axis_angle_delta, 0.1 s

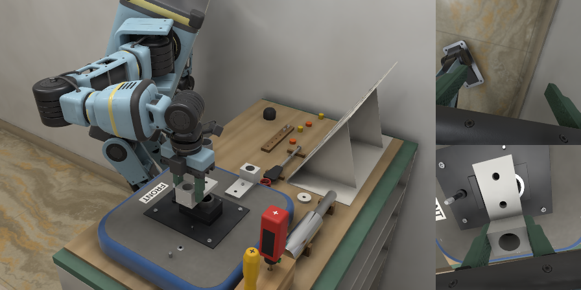R 190 -626 1008, 0 1 -100, 87 -49 0, 45. L -24 280 340, -4 9 -100, 50 87 6, 110. Base. Camera 313 -1421 1648, -6 84 -54, 100 7 0

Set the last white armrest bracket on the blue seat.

right position: -3.2 -4.4 -0.5; rotation: -0.56 0.66 -0.50 0.6; gripper: 3.5
left position: -0.1 0.0 0.0
